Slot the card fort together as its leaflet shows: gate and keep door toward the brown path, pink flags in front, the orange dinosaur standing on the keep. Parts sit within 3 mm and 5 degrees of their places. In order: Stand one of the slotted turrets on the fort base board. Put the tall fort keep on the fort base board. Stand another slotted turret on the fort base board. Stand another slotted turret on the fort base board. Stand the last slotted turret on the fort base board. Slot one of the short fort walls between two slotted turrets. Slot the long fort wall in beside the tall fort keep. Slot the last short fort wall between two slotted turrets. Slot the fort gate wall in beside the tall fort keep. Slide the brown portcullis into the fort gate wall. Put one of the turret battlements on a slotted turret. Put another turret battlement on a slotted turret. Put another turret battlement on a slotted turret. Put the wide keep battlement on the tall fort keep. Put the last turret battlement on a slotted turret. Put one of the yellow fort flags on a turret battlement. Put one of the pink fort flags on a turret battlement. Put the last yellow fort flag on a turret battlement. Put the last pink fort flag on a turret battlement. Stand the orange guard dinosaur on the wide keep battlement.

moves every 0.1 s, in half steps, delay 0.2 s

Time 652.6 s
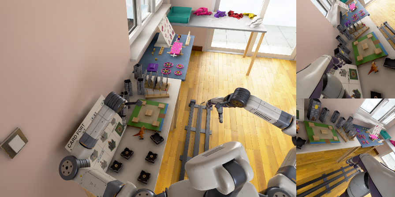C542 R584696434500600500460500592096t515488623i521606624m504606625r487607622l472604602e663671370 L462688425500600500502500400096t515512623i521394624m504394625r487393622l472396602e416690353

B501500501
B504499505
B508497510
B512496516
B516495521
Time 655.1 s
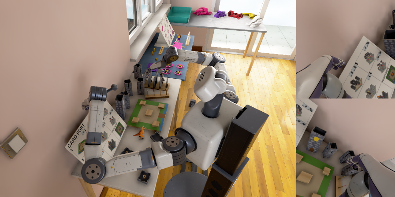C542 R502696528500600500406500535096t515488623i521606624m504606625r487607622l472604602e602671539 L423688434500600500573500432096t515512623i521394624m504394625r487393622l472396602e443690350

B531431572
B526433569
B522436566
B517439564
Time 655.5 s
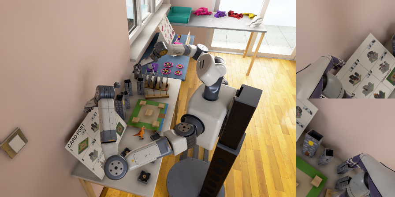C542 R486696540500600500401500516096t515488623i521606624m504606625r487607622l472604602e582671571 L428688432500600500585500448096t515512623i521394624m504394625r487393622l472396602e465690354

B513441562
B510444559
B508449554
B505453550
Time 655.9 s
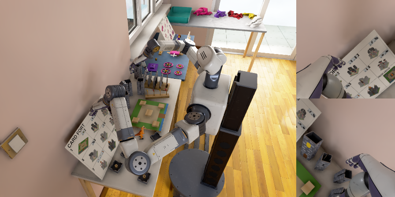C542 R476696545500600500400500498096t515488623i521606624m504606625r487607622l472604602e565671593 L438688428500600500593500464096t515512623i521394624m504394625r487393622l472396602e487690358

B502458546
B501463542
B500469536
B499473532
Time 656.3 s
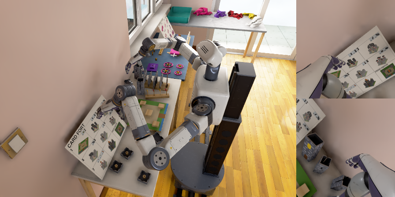C542 R470696546500600500401500485096t515488623i521606624m504606625r487607622l472604602e551671605 L447688425500600500597500476096t515512623i521394624m504394625r487393622l472396602e505690362

B499477526
B499482521
B498487515
B499492510
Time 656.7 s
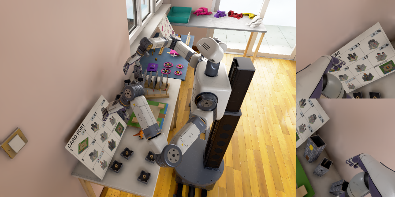C542 R467696545500600500403500477096t515488623i521606624m504606625r487607622l472604602e544671610 L454688423500600500599500484096t515512623i521394624m504394625r487393622l472396602e517690365

B500496505
hold
hold
hold
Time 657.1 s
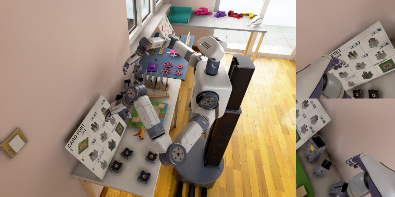C542 R466696544500600500403500475096t515488623i521606624m504606625r487607622l472604602e542671611 L456688422500600500599500486096t515512623i521394624m504394625r487393622l472396602e520690365

hold
hold
hold
Rr500499500
Ri501500500m501500500r500482501l500494503
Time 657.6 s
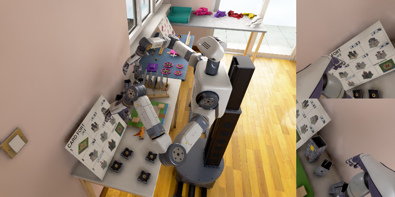C542 R466696544500600500403500475096t515488623i521606624m504606625r487607622l472604602e542671611 L456688422500600500599500486096t515512623i521394624m504394625r487393622l472396602e520690365

Ri502500500r501452490l503467506
Ri502500500m502500500r502439461l507441489
Rr502459450l507445460
Rr501485460l502473456
Rl501496472
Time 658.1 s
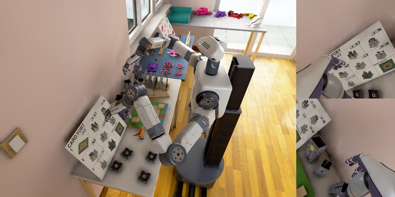C542 R466696544500600500403500475096t515488623i523606624m506606625r489546595l478553600e542671612 L456688422500600500599500486096t515512623i521394624m504394625r487393622l472396602e520690366

Rl500501490
R499502498t500504501i500494501m500495500r501500497l501500496 L499500498
R492512494t500512501i500485501m500488500 L482500491
R484528485500498500500t500512501i501486501m500488500r500500499 L463500484
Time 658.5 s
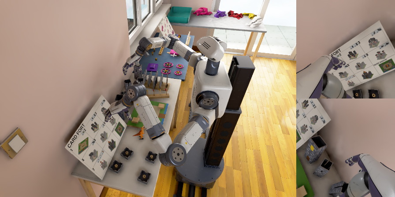C542 R466696544500600500403500475096t515488623i523605624m506606625r490540567l478539561e542671611 L456688422500600500599500486096t515512623i521394624m504394625r487393622l472396602e520690366

R470548473500496500500t500512500i501495500m500488500 L438500474
R459566464500496500500t500505500i500497500m500495500 L423502465
R451576458500494500500t500503500i500499500m500499500 L427500467
R450582456t500511500i499493500m500495500r500501498l500501498 L447500474
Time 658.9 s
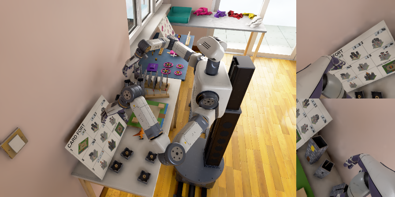C542 R462703541500600500404500474073t515503624i524591626m506591625r490540566l479539560e537674609 L448688419500600500599500486096t515512623i521394624m504394625r487393622l472396602e517690368

R454578458500494500500t500503500i500499500m500498500r500501500l500501500 L473498486
R459572461t500498500r500500501e466524469 L490500495
R466556469500496500500l500500501
R476538478
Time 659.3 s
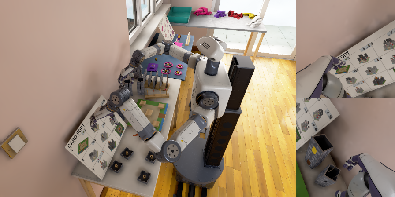C542 R453718532501600500405501470064t515509624i523587626m506588625r490541565l479539559e529680602 L438688414500600500599500486096t515512623i521394624m504394625r487393622l472396602e515689370

R487520488500498503500t500499500
hold
hold
hold
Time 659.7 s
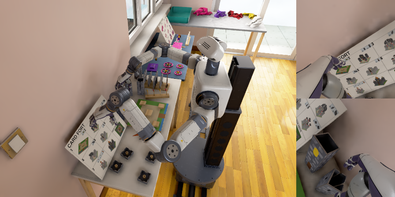C542 R449725528500600500405500469069t515505624i524589626m506588625r490540566l478539560e526682599 L438688414500600500599500486096t515512623i521394624m504394625r487393622l472396602e515689370

hold
R499514498
R499528498
R500542497
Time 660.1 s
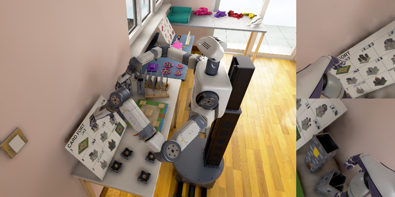C542 R449725528500600500405500469069t515505624i524589626m506588625r490540566l478539560e526683599 L438688414500600500599500486096t515512623i521394624m504394625r487393622l472396602e515689370

R500544500t500505500i500496500m500495500
R500540500
R500532500i500496500m500495500
R500520500t500504500i500496500m500495500
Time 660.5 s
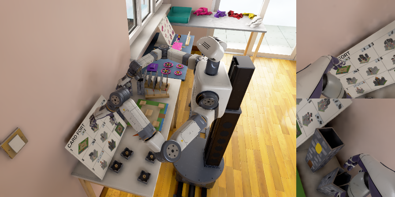C542 R448734528500600500405500469062t515508625i524586626m506585625r490540566l478539560e526687599 L438688414500600500599500486096t515512623i521394624m504394625r487393622l472396602e515689370

R500510500t500504500i500496500m500495500
R500506500t500504500i500495500m500495500
Rt500504500i500495500m500495500
Rt500499500i500495500m501500500
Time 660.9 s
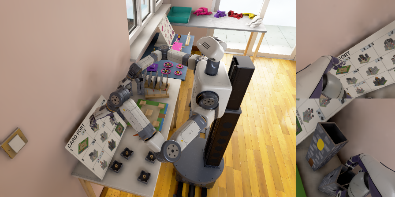C542 R448736528500600500405500469053t515512625i524581626m506579625r490540566l478539560e526688599 L438688414500600500599500486096t515512623i521394624m504394625r487393622l472396602e515689370

Rt499500500i500499500m500499500
Rt500505499i500499499m500498499r500500499l500500499
R500502500t501511499i500497499m500495499r500500497l501500497
hold
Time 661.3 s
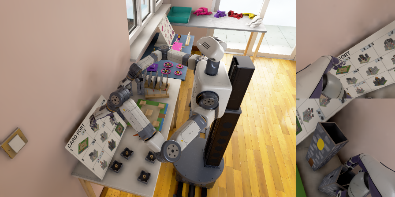C542 R448737528500600500405500469052t515512624i524578625m506578625r490540566l478539560e526688599 L438688414500600500599500486096t515512623i521394624m504394625r487393622l472396602e515689370

Ri499495500m500495499r500500497l501501497
Rm500494499r500500497
Rr500500497l500500498
Rr500500497l500500498
R500490500
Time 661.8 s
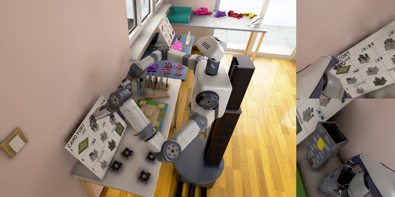C542 R448737528500600500405500469050t515513624i523578625m507578625r490540562l479540556e526688599 L438688414500600500599500486096t515512623i521394624m504394625r487393622l472396602e515689370

R500470500m500495499r500501497l500501498
R500446500
R500430500e499462498 Le500498500
R500420500t500509499r500501498l500501498
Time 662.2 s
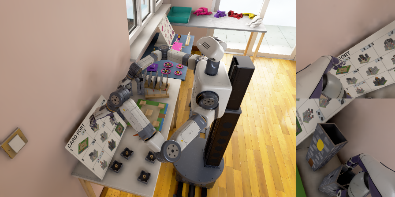C542 R448733528500600500405500469050t515513624i523578625m507577625r490541558l478541553e526686599 L438688414500600500599500486096t515512623i521394624m504394625r487393622l472396602e515689370

R500416500
R500418500
R500416500r499502499
R500420500
